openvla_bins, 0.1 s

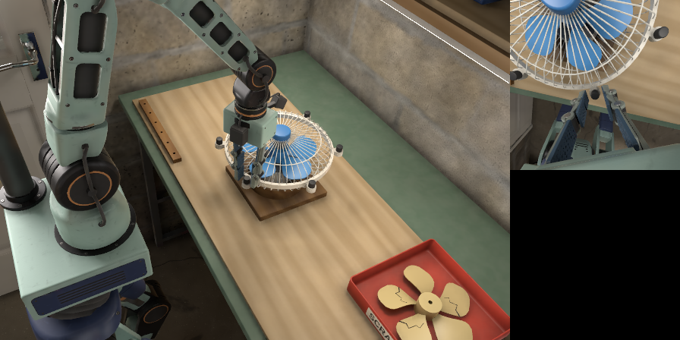R -17 10 1048, -5 71 71, 84 41 -35, 30. Base. Camera 913, 5 -71 -70

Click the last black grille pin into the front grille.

128 127 127 128 128 128 56 128 128 128
